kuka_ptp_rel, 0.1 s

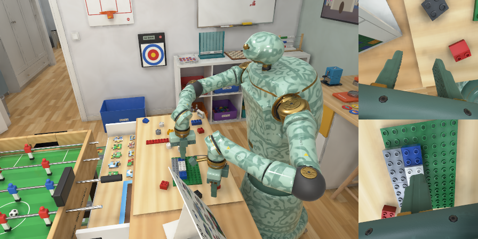R joints 96 -5 -87 72 -136 110 -52, 518 86 81, 1 0 -100, -100 -5 -1, 0. L joints 79 72 -70 127 117 -111 67, 421 312 84, 0 0 -100, -39 -92 0, 48. Torso joints 199. Base. Camera 603 981 780, -7 -87 -49, -99 11 -4

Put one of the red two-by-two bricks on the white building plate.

R: PTP_REL {A1 -0.35, A2 4.65, A3 0.15, A4 6.46, A5 -0.39, A6 0.42, A7 -3.45}
R: GRIP(40.0)
L: PTP_REL {A1 1.41, A2 -4.12, A3 -0.49, A4 -3.72, A5 0.69, A6 -1.73, A7 1.11}
